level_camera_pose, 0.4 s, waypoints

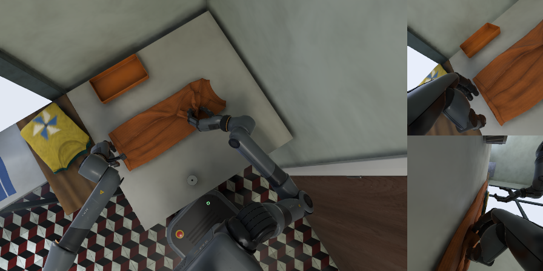R -28 1233 256, -47 51 72, -85 -4 -52, 30, tips 17 23 123, 26 70 124, 6 70 124, -15 70 121. L -344 1167 68, 18 95 -26, 47 -32 -83, 44, tips 17 -17 124, 26 -77 125, 6 -77 125, -15 -77 121. Base. Camera 2049, 0 99 13, 100 0 0
R493808314453551572415496448030t500500500i500500500m500500500r500500500 L414792267518595474547468417044t500500500i500500500m500500500r500500500 B500500500

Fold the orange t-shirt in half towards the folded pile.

R499806308474581552406491466030 Lm500499500
